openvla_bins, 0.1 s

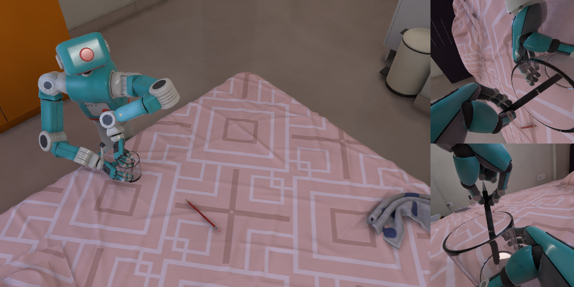R -317 92 1440, 87 -3 49, 38 69 -62, 63, tips 10 -14 79, 14 72 81, 3 70 82, -8 67 80, -18 65 70. L -292 66 1368, 69 58 43, 39 -80 45, 5, tips 10 -22 82, 15 -37 83, 4 -37 83, -7 -27 39, -14 -26 35. Camera 1181, -1 -66 -75

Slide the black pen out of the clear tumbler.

128 128 128 128 128 128 232 128 128 128 128 126 128 128 128 128 128 126 128 128 128 128 128 128 128 128 128 128 0 128 128 128 128 128 128 128 128 128 128 128 128 128 128 128
